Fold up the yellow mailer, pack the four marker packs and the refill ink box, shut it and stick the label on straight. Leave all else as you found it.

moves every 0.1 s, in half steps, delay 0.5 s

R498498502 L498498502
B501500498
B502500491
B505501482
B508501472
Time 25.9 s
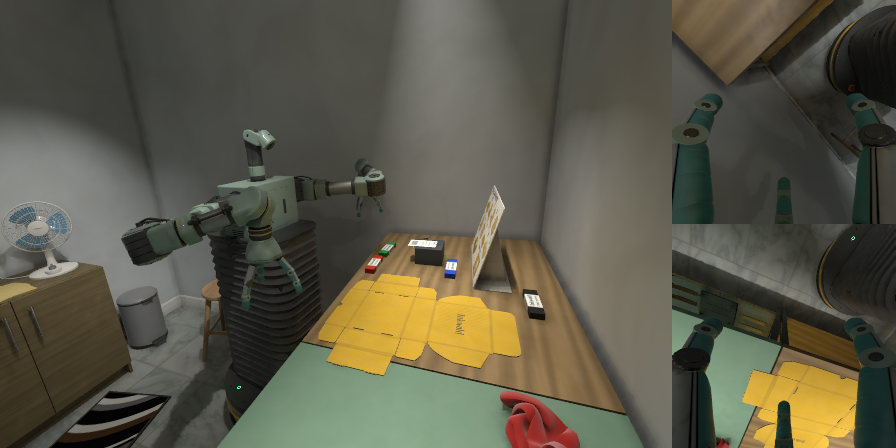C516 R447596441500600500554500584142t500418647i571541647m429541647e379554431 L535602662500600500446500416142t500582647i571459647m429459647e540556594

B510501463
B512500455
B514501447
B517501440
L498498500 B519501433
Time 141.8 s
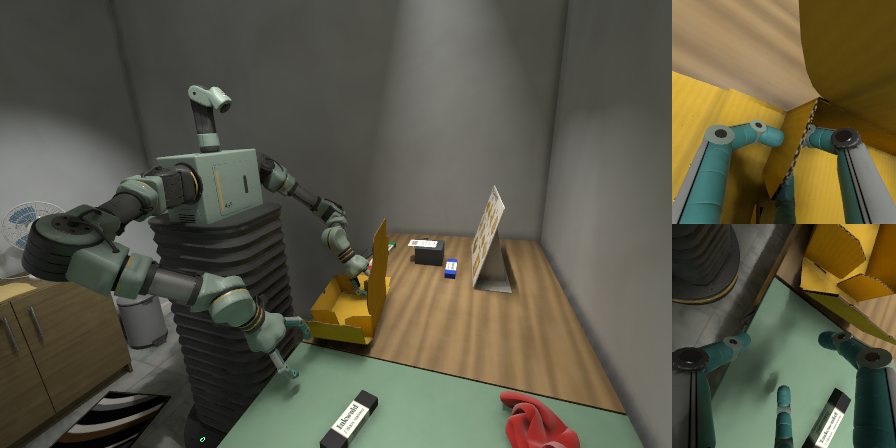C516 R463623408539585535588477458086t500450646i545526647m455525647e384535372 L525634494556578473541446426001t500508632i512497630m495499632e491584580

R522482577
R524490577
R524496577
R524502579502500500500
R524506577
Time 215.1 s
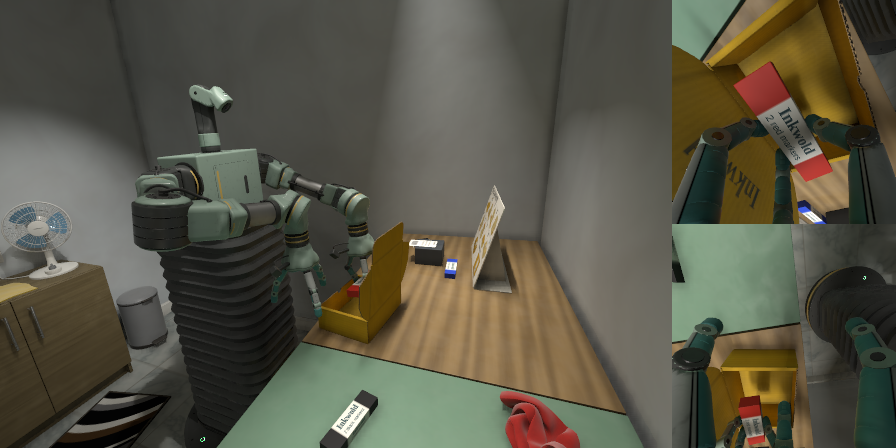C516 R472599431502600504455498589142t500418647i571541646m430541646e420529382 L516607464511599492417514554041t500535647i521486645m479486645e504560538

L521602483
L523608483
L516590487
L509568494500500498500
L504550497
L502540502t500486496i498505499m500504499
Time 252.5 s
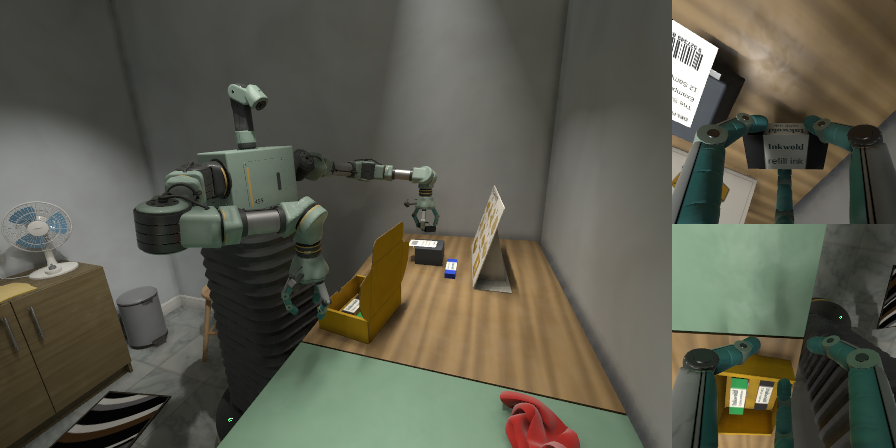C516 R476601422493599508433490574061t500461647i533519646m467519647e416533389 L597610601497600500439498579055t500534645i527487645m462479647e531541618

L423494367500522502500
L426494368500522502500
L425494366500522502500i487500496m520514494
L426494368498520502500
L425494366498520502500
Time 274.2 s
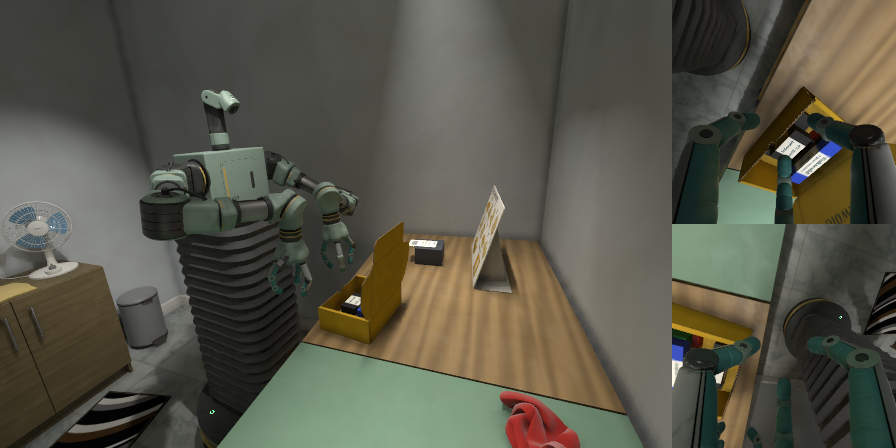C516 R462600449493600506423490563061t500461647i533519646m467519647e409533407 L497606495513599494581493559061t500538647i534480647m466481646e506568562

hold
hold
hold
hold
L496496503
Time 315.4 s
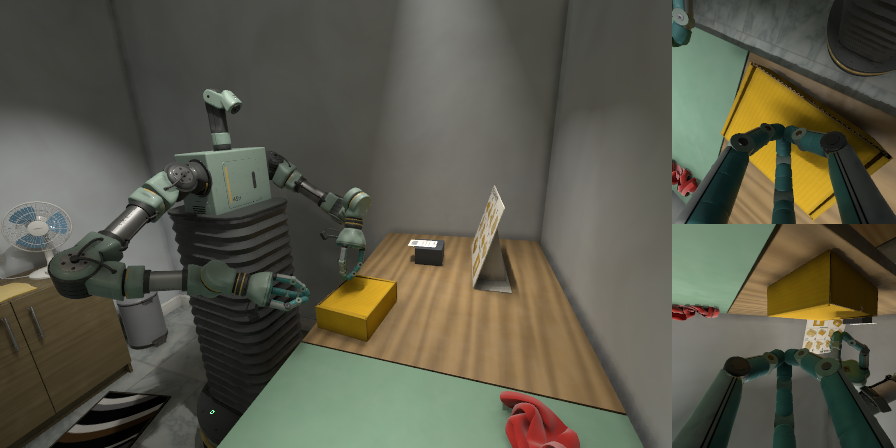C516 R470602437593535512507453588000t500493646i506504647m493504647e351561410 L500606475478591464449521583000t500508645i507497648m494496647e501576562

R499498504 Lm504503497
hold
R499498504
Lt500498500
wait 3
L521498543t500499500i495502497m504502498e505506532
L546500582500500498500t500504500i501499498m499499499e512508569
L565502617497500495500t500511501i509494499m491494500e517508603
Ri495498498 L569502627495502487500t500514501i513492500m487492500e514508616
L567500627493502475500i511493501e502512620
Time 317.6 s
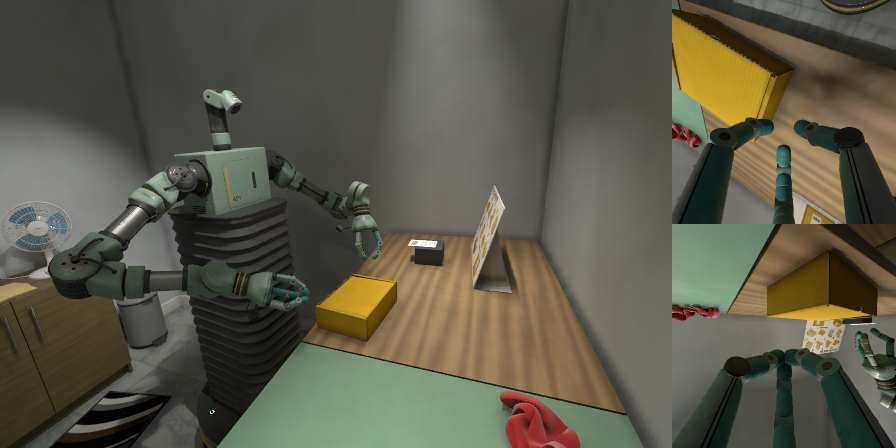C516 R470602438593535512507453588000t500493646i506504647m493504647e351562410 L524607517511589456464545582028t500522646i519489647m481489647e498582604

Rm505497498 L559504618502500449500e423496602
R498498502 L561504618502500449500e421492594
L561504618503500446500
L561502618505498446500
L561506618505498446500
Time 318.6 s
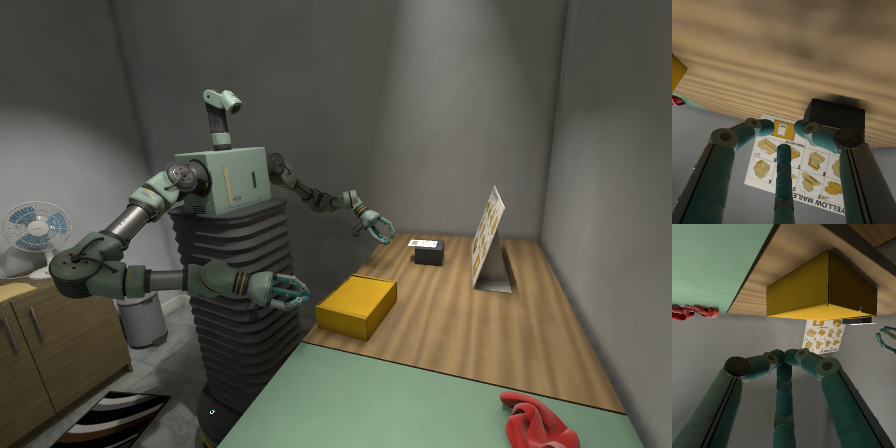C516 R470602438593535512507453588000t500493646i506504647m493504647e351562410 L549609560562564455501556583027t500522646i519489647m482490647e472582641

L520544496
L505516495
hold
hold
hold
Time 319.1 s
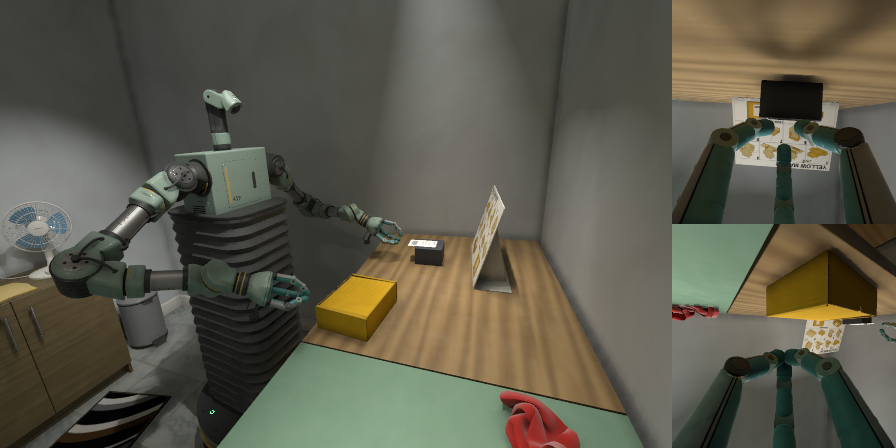C516 R470602438593535512507453588000t500493646i506504647m493504647e351562410 L562618576583540461517548586027t500522646i519489647m482490647e457591641

hold
hold
L500498498
Rm505496497
hold
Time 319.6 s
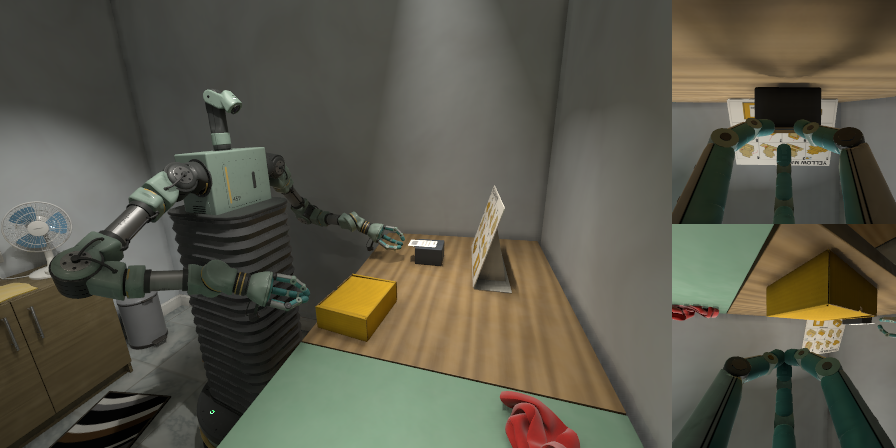C516 R470602438593535512507453588000t500493646i506504647m493504647e351562410 L563620575585537462518546587027t500522646i519489647m482490647e456594638

hold
L512498498
Rm505497497 L525498493
L537496490
L541496490500498500500
L541496490
L539496492t500497501i495502500m504502500
L529496492t500496501i495503500m505503500
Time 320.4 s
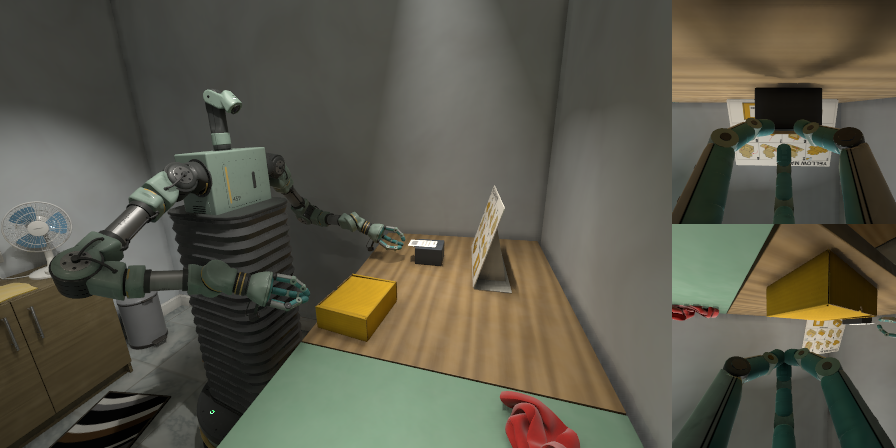C516 R470602438593535512507453588000t500493646i506504647m493504647e351562410 L565620574585537462518546587027t500522646i519489647m482490647e457594637

L518494496t500495500i495503499
Lt500494500i494503500m505503500
Lt500494500i495503500m505503500
Lt500494500i495503500m505503500
L498496500t500494499i495503499m505503499
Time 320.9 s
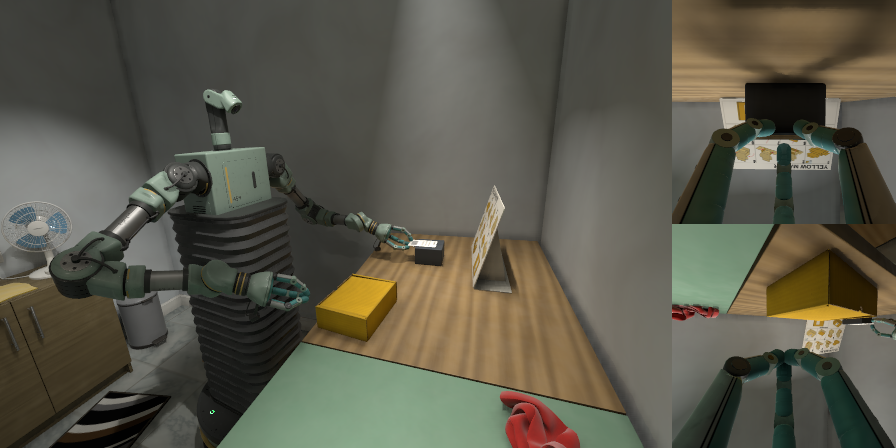C516 R470602438593535512507453588000t500493646i506504647m493504647e351562410 L573620573585537463517546587021t500520647i516491647m484491647e464594633

Lt500494499i495503499
Lt500494500i495503500m501500500
hold
L498494500t500498499i497502498m505503498
L496482501t500495496i492505494m510506494
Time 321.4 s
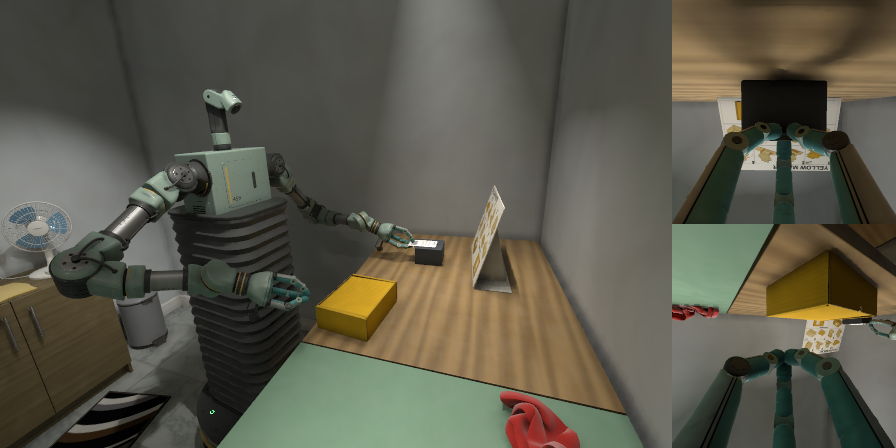C516 R470602438593535512507453588000t500493646i506504647m493504647e351562410 L574620572585537463517546587005t500511647i509495647m490494647e465593633

L495468503t500491493i487508490m515509491
L493458504t500490493i486508490m515509490
L487450507t500489494m515508491e501488514
L480442510t500491496i489507493m513507493
L470434514
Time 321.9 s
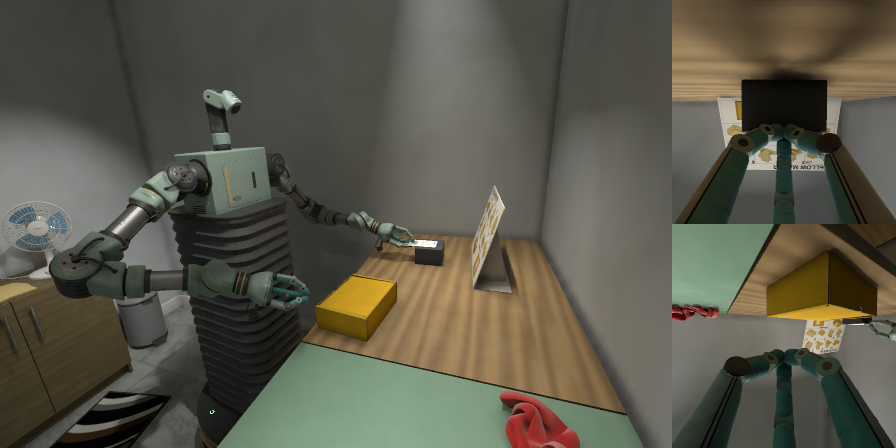C516 R470602438593535512507453588000t500493646i506504647m493504647e351562410 L574620572585537463517547587001t500508647i506496648m491495647e465593633

L462428516i488507492m513507492
L459430517t500491495
L468446513
hold
hold
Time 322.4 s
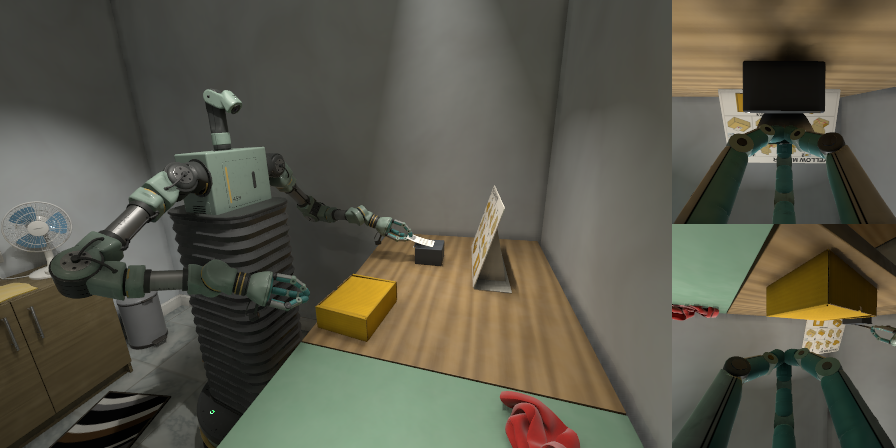C516 R470602438593535512507453588000t500493646i506504647m493504647e351562410 L572610573585537463517546587000t500507646i505497646m492496647e465590637

hold
hold
hold
hold
L496496503
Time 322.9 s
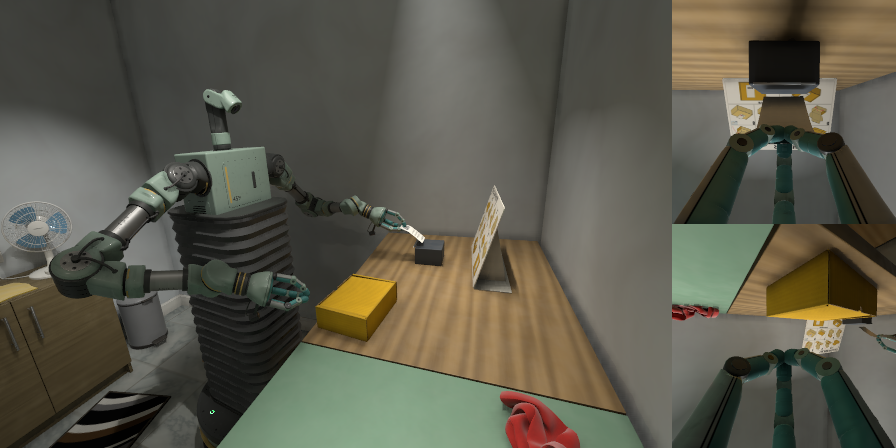C516 R470602438593535512507453588000t500493646i506504647m493504647e351562410 L566601575585538463517546587000t500507646i506497646m493496647e463587643

hold
hold
L498496502
hold
hold
Le509490506
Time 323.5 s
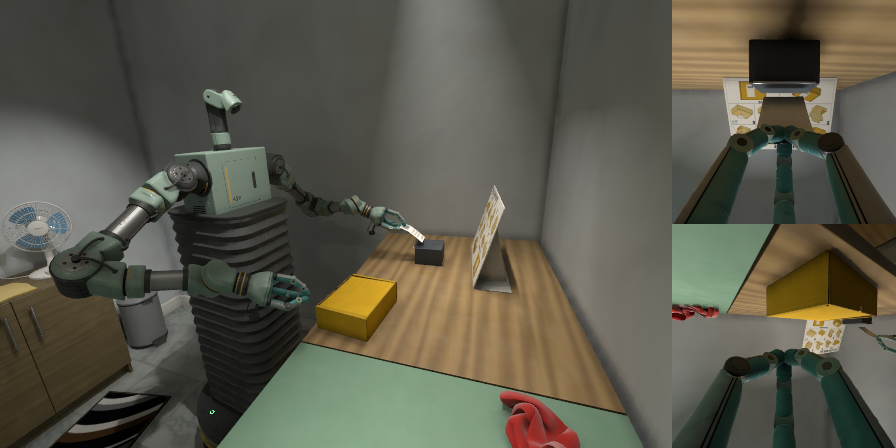C516 R470602438593535512507453588000t500493646i506504647m493504647e351562410 L566601576585537463517546587000t500507646i506497646m493496647e463587643

Le518470519
L498498500e529450531
Le536438535
Le539432533
Le541430530
R500496500498498500500i495498498m504498498 L495494495e539434523
R506492501488494509500t500498500i500501499m500500499 L477486470e532464506
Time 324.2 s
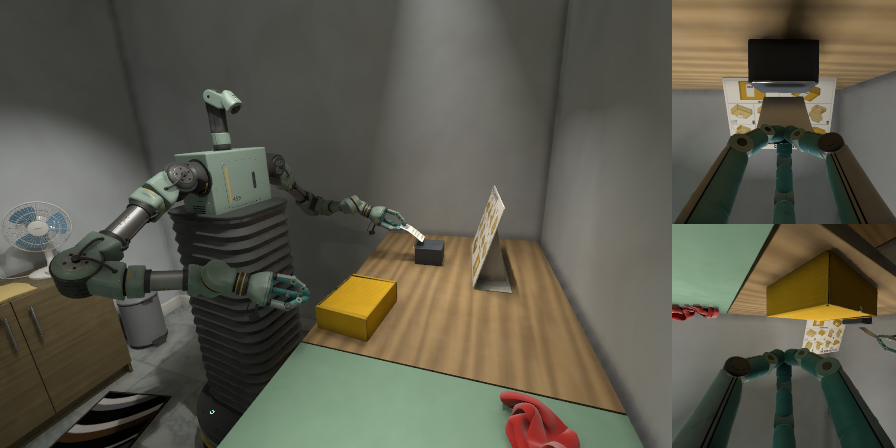C516 R470602438593535512507453588000t500493646i506504647m493504647e351562410 L566601576585537463517546587000t500507646i506497646m493496647e464583645

R514488499475490517500t500489500i509506500m491505500 L456478438500502500500
R520484498466486523500t500483500i514509500m486508500 L437480405500504500500
R522486498461484528500 L425486385
R520486498459480529500 L421490375500504500500
R520484500459478531500t500498500i503501500e578426472 L416492372500504500500
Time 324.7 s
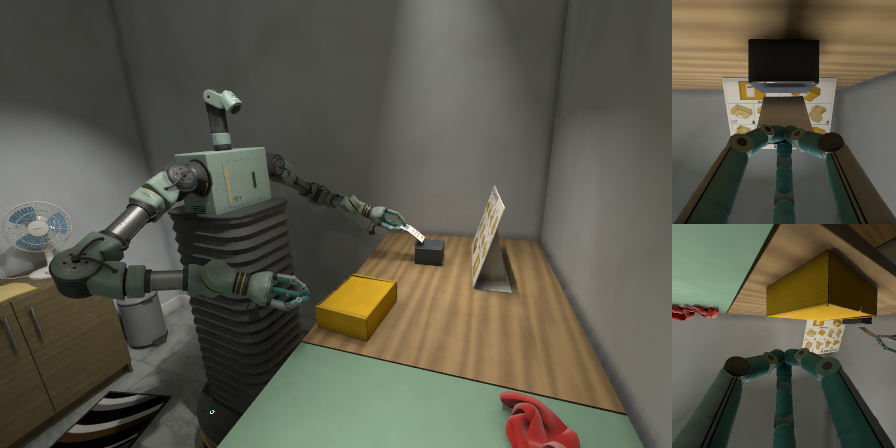C516 R470602438593535512507453588000t500493646i506504647m493504647e351562410 L566601576585537463517546587000t500507646i506497646m493496647e470573650

R522484499461476530500 L416492372500506500500
R524484499464476532500 L416494372
R524486499464476532500t500501500 L419494374500506500500t500490495i487507492
R524486499466474532500m501500500 L418494372m514508491
R525488501466472532500i500499500m501499500 L419494374500504500500i487508491e480572365
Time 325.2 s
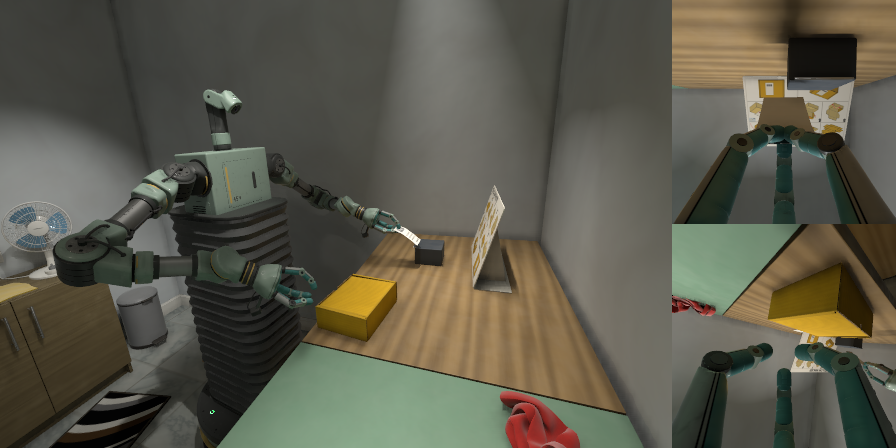C516 R474600438585552511503475597031t500476646i520513647m480512647e365548403 L554598556584538462518547587000t500507646i506497646m493496647e473583640

R527490501468470531500 L416494372500504500500e475564360
R527492501470468531500 L417494374500504500500e471556361
R529496500472468532500 L416494372500504500500e465548360
R529498502472466532500 L417496374500504500500
R529498502474466532500 L417494374500504500500
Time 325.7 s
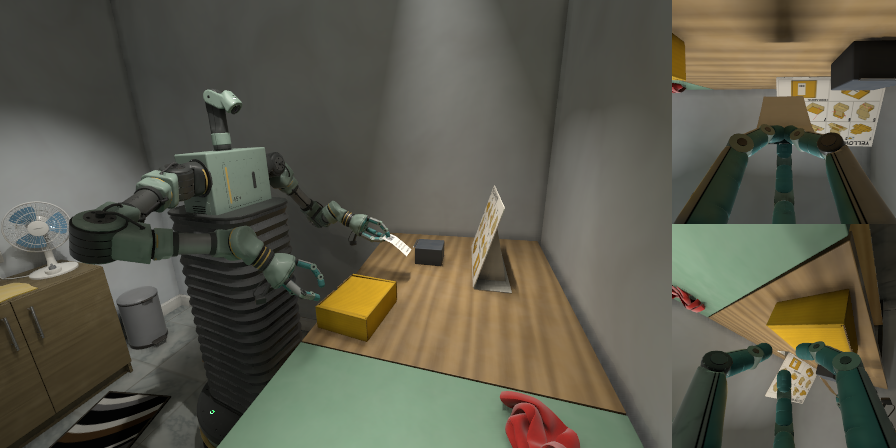C516 R479599437570571508489499599031t500476646i520512647m479512647e380535400 L539598531583538459521546586000t500507646i506497646m493496647e470600616

R527500505474466532500 L417496374500504500500
R527500503476464532500 L417494374500506500500
R527502505478464533500 L417494374e473500381
R527502505480462533500 L419496376500506500500e500486392
R527504505482462532500 L422504381e525474403
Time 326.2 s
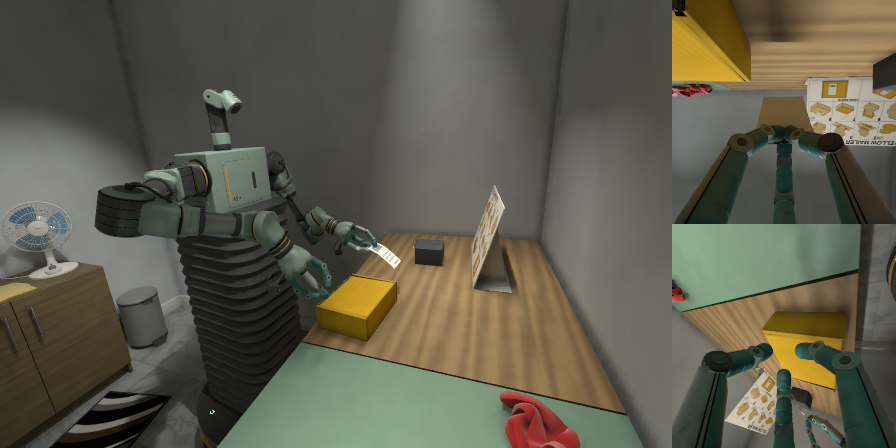C516 R484599437552585506467514593030t500477646i520511647m480511647e397524402 L523598506582538457523546586000t500507646i506497646m493496647e463610589

R527504505484462532500 L431512392498504500500e526472417
R527504505486460533500 L450512427e519478443
R527504505488460533500 L472508461e510488469
R527504505490460533500 L487502488500502500500e506494489
R526504507492462532500
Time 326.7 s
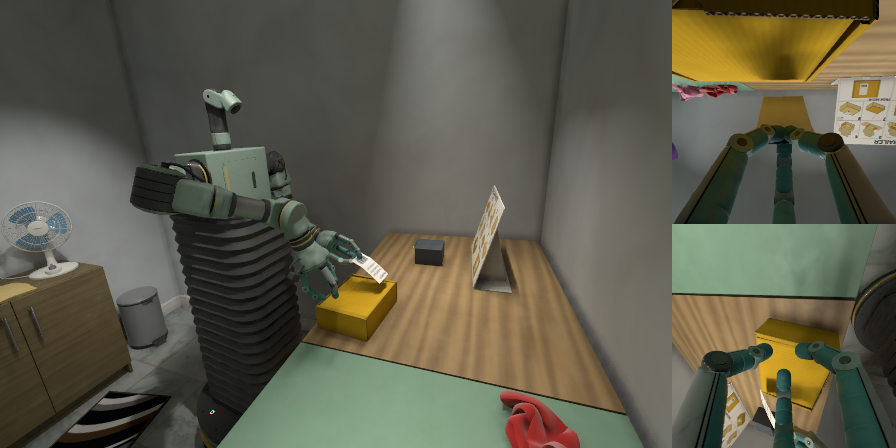C516 R488600437534594502444518581030t500477646i520511647m480511647e410518407 L509597483581538455525546585000t500507646i506497646m493496647e457611570

R518502507495472524500
R509500504
hold
hold
hold
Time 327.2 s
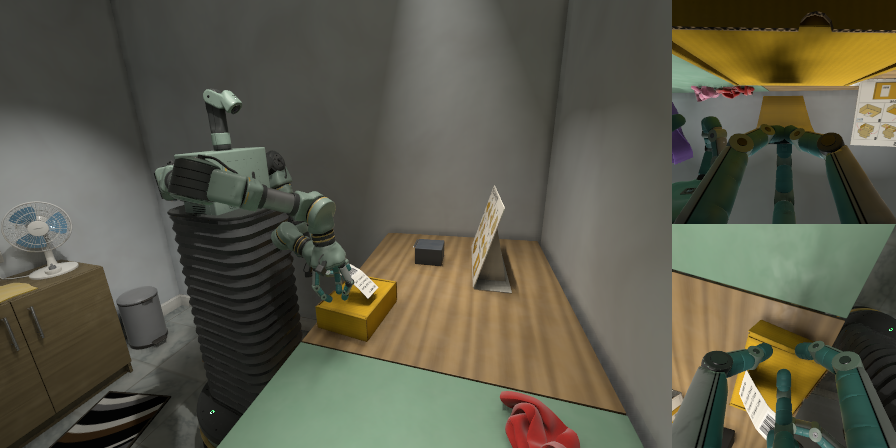C516 R494602437510600499420508559030t500477646i520511647m480511647e427517418 L500599469580538454527546585000t500507646i506497646m493496647e460607559

hold
hold
hold
L500498502
L501498504
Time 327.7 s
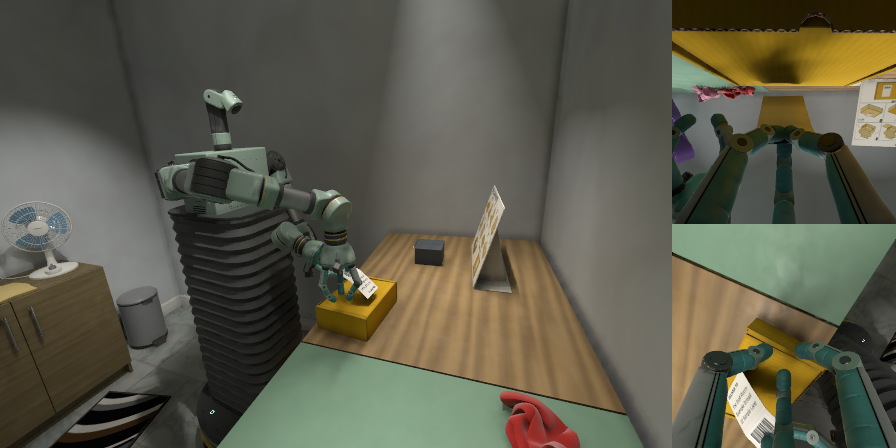C516 R496602437502600498414502551030t500477646i520511647m480511647e431517420 L500599469580538453527546584000t500507646i506497646m493496647e460607559

hold
L501498504
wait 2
L500510502
L500522500500502500500
L500534500
L498538502
L493538506
R504496507 L489532508
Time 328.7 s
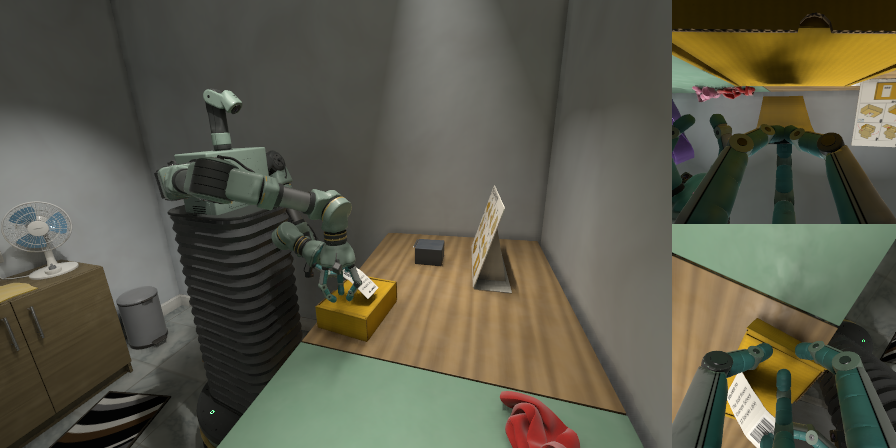C516 R496602437502600498414502551030t500477646i520511647m480511647e431518420 L500600469580538453527546584000t500507646i506497646m493496647e460607559

R519496533 L488528511
R540496563 L486528511
R555498591 L482532512
R564498601 L482534514
R567504605e576514582 L486526511
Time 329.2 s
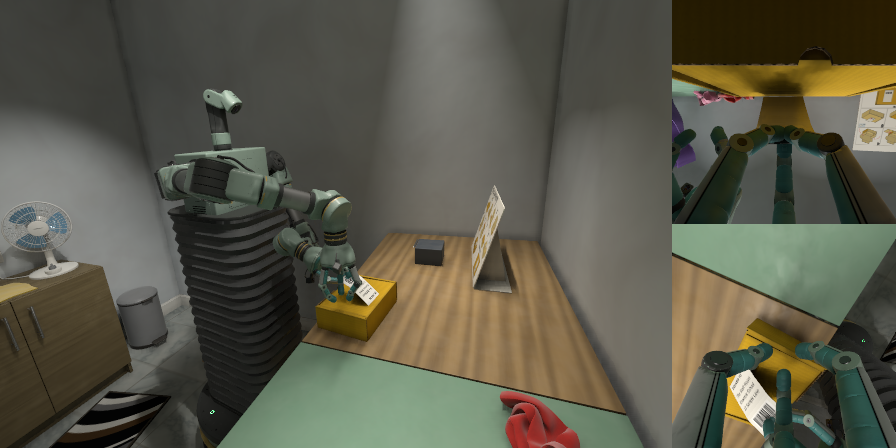C516 R496602437502600498414502551030t500477646i520511647m480511647e431518420 L500606469580538453528546584000t500507646i506497646m493496647e461608561

R561514598e572522583
R546546574500502498500e557538570
R526574548 L496500503
R511580522
R504566509
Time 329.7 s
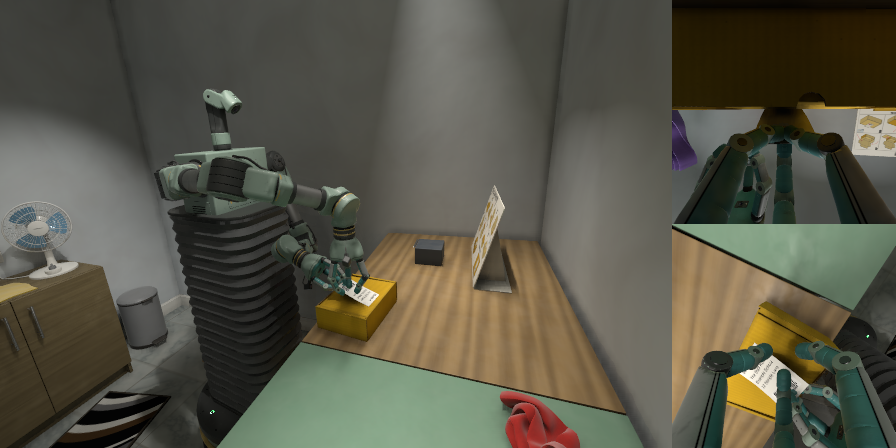C516 R504602450502600498414502551030t500477646i520511647m480511647e442519431 L497613470580538453528546584000t500507646i506497646m493496647e458610565

R500550502
R498540502
R496530503 Lt500490494i486507491
Rm498501501
Rm498501501
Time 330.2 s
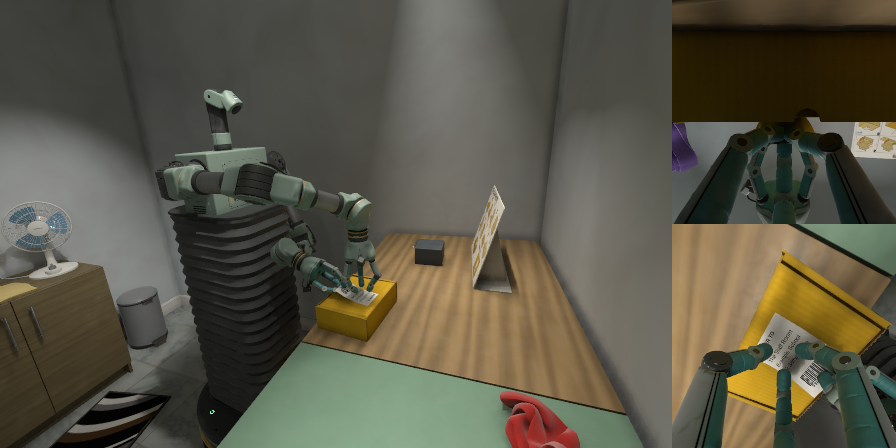C516 R512613461502600498415503552030t500477646i520511647m480511647e449527440 L496614471580538453528546584000t500507646i506497646m493496647e458610566

Rt500504499i496500500m503498500
Rt500506498i493497498m507496498
Rt500508497i491496497m508495497
R490522502t500506498i494498498m505497498 Lt500491496i488506493m512507493
Rt500503500i498499500m501499500 Lt500493497i490505494m510505494
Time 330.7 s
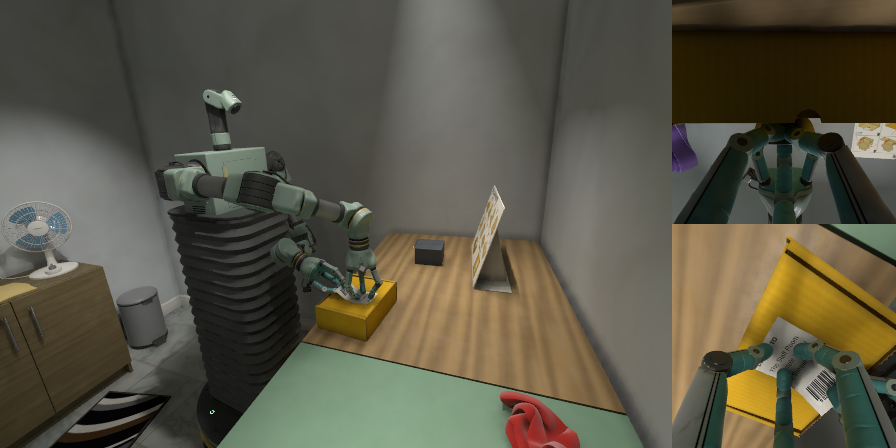C516 R512616462503600498415503552028t500477646i520510645m482510645e450530441 L496615471580538453528546584000t500507646i506498646m493496647e458610566

Rt500500502i502501502m498501502 L500498498
Rt500498502i504502502m496503502 Le509494496
Rt500497503i505503503m494504503 L500498498
Rt500496503i506504503m494504503 L500498498t500492495i489506493m512507492
Rt500496503i506504503m494504503 Lt500491495i488507492m513507492
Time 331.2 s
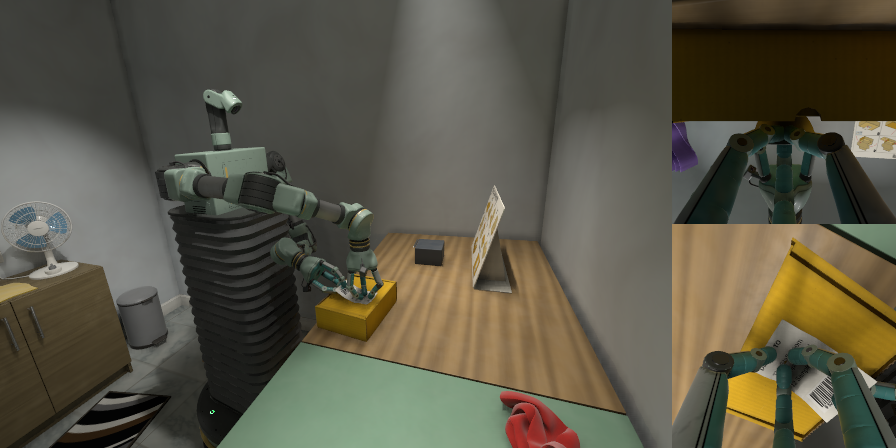C516 R513617461504600497415505552012t500483643i511506642m490506642e450530441 L496614471580538453528546584000t500507646i506497646m493496647e458610566

Rt500495503i506504503m494504503 Lt500490494i486507491m514508491
Ri506504503m494504503 Lt500493496i490505494m510505494
Lt500492496m511506493
Rt500495503i506504503m494504503 Lt500496498i495503497m506503497
Lt500499500i499500500m501500500
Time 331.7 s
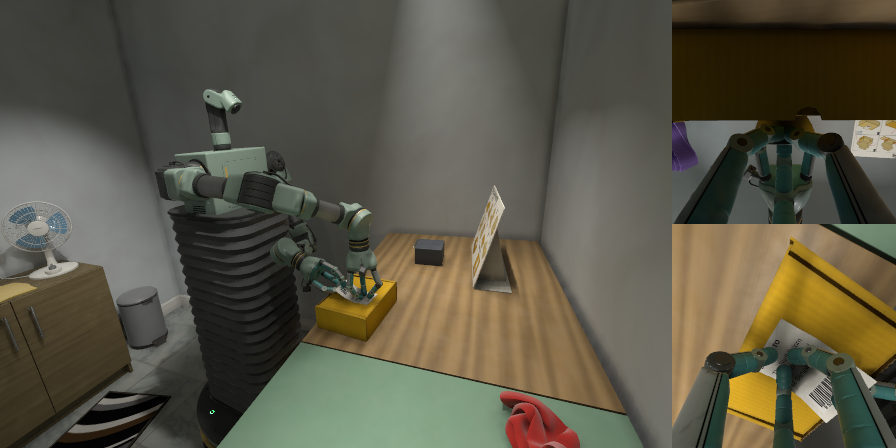C516 R513617461504600497415505552013t500483643i512506643m488507643e450530441 L496614471580538453528546584000t500507646i506497646m492496647e458610566

Lt500502500i501499500m499499500
Lt500503500i502498500m498499500
Lt500504500i504498500m497498500
Ri506504503m494504503 Lt500508500i508494500m493496499
Lt500514501i514491501m490494500
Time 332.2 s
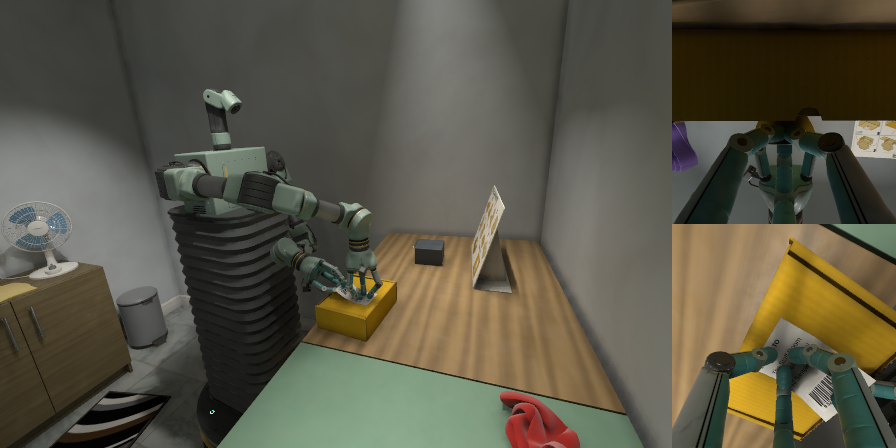C516 R513617461504600497415505552015t500483644i513507643m487507643e450530441 L496614471580538453528546584000t500508646i506497646m492496647e459610566

Lt500516502i516489502
Lt500517503i518487503
Lt500518504i517485504m498498500
Lt500513502i504497501
Lt500509501i497502500
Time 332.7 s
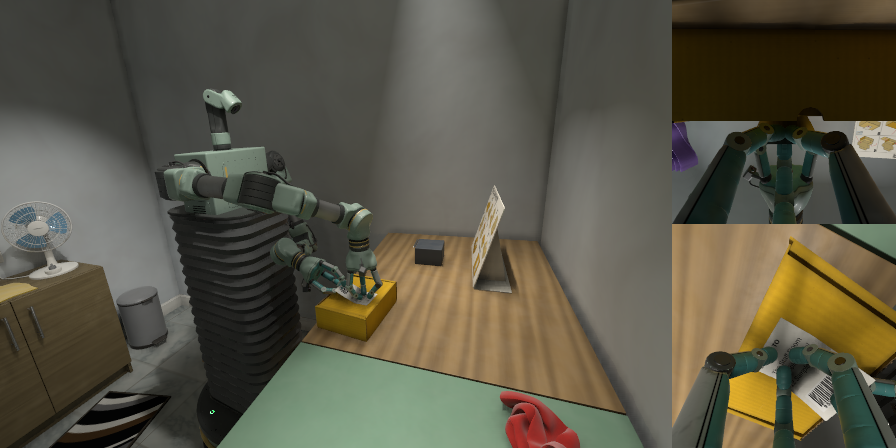C516 R513617461504600498415505552015t500483644i513507643m487507643e450530441 L496614471580538453528546584004t500510645i507498645m489494647e459610565

Lt500499500i496503499m505503498
Lt500491498i492505496m510506495
Lt500487496i488507494m514508493
Lt500493498i495503498m507504497
Li500500501m501501501
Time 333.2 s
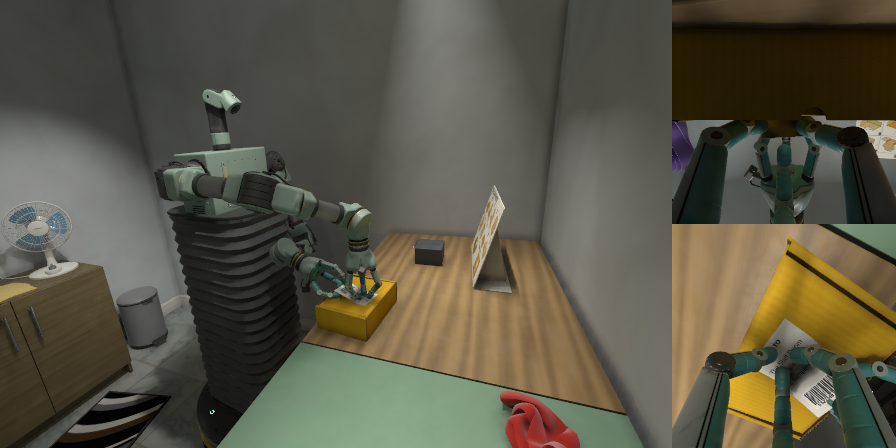C516 R512617461504600498415504552017t500483644i513508644m485506644e450530441 L495614470579538452528546584035t500526646i525485646m481489647e459610565

Lt500497500m498499502
Lt500498500m498499502
Li502499501m498499501
Lt500498500m498499501
Lt500499500i502499501m498499501
